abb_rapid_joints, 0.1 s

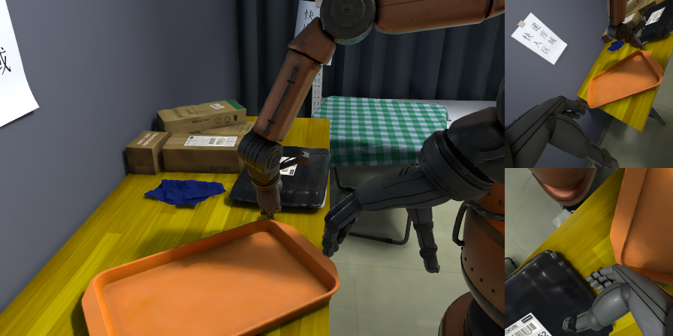R joints 29 80 0 67 -72 52 -31, 408 -447 62, -44 -82 -37, 17 33 -93, 65, tips 13 0 105, 18 78 105, 3 78 106, -10 80 102. L joints 12 39 13 118 -57 -1 4, 479 91 297, -1 -1 -100, -72 70 0, 81, tips 13 10 103, 18 -89 104, 3 -89 105, -11 -90 102. Torso joints 152. Camera 705 406 580, -24 -86 -45, -96 28 -3
T_ROB_R: MoveAbsJ [28.7,79.6,0.2,67.3,-72.2,52.3,-31.0], vmax, fine, tool0;
T_ROB_R: g_MoveTo 65.5;
T_ROB_R: Set_thumb [12.8,0.2,104.6];
T_ROB_R: Set_index [17.7,78.4,105.3];
T_ROB_R: Set_middle [3.4,78.1,105.6];
T_ROB_R: Set_ring [-10.5,79.5,102.3];
T_ROB_L: MoveAbsJ [12.3,38.6,13.1,117.5,-56.5,-0.8,4.3], vmax, fine, tool0;
T_ROB_L: g_MoveTo 80.6;
T_ROB_L: Set_thumb [12.6,10.3,103.3];
T_ROB_L: Set_index [17.7,-89.0,104.3];
T_ROB_L: Set_middle [3.4,-89.5,105.3];
T_ROB_L: Set_ring [-10.6,-90.1,102.1];
Set_torso [151.5];

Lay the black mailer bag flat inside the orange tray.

T_ROB_R: MoveAbsJ [29.3,80.8,0.6,64.6,-71.2,53.1,-32.3], vmax, fine, tool0;
T_ROB_R: g_MoveTo 65.1;
T_ROB_R: Set_thumb [13.0,0.4,104.5];
T_ROB_R: Set_index [17.6,78.6,105.3];
T_ROB_R: Set_middle [3.4,78.3,105.6];
T_ROB_R: Set_ring [-10.5,79.4,102.3];
